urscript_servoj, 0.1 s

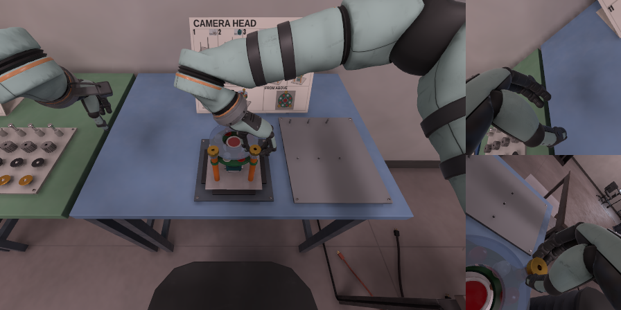R joints 113 28 -94 95 -119 137 -43, 398 -48 154, 0 0 -100, -22 -98 0, 19, tips 12 25 104, 20 55 105, 5 57 105. L joints 135 88 -125 132 -134 77 -108, 447 284 204, 0 0 -100, -94 -34 0, 39, tips 13 -13 105, 20 -65 105, 5 -65 106. Torso joints 251. Base. Head 0 48. Camera 131 2 508, 58 0 -82, 0 -100 0
servoj([1.9717, 0.4821, -1.6345, 1.6650, -2.0815, 2.3925, -0.7548]) # right
rq_move(195) # right
set_thumb([0.012, 0.025, 0.104]) # right
set_index([0.020, 0.055, 0.105]) # right
set_middle([0.005, 0.057, 0.105]) # right
servoj([2.3480, 1.5314, -2.1853, 2.3126, -2.3319, 1.3479, -1.8842]) # left
rq_move(130) # left
set_thumb([0.013, -0.013, 0.105]) # left
set_index([0.020, -0.065, 0.105]) # left
set_middle([0.005, -0.065, 0.106]) # left
set_torso([0.251])
set_base([0.000, 0.000, 0.0000])
set_head([-0.0013, 0.8386])

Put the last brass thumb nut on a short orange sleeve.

servoj([1.8513, 0.4961, -1.5341, 1.5337, -2.0312, 2.4944, -0.4760]) # right
rq_move(242) # right
set_thumb([0.016, 0.034, 0.101]) # right
set_index([0.019, 0.050, 0.104]) # right
set_middle([0.004, 0.051, 0.102]) # right
servoj([2.3448, 1.5296, -2.1858, 2.3116, -2.3328, 1.3455, -1.8816]) # left
rq_move(132) # left
set_thumb([0.013, -0.013, 0.104]) # left
set_head([-0.0019, 0.8373])
